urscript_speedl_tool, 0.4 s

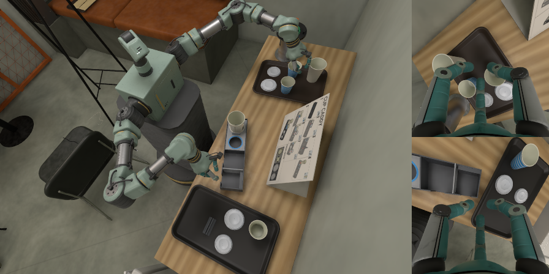R -105 918 280, 36 91 -19, -46 0 -89, 28, tips 0 -22 147, 19 11 146, -19 11 146. L 358 923 826, 39 90 -20, -48 2 -88, 30, tips 0 23 147, 20 -11 147, -20 -11 147. Base. Camera 1130, -13 89 44, 99 15 0

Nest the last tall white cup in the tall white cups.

speedl(in_tool([0.000, 0.000, 0.000, 0.00, 0.00, 0.00]), a=5) # right
rq_move(205) # right
set_thumb([0.000, 0.000, 0.000]) # right
set_index([0.000, 0.000, 0.000]) # right
set_middle([0.000, 0.000, 0.000]) # right
speedl(in_tool([0.043, -0.084, 0.038, 0.03, 0.05, -0.71]), a=5) # left
rq_move(201) # left
set_thumb([0.000, 0.000, 0.000]) # left
set_index([0.000, 0.000, 0.000]) # left
set_middle([0.000, 0.000, 0.000]) # left
set_base([0.000, 0.000, 0.000])
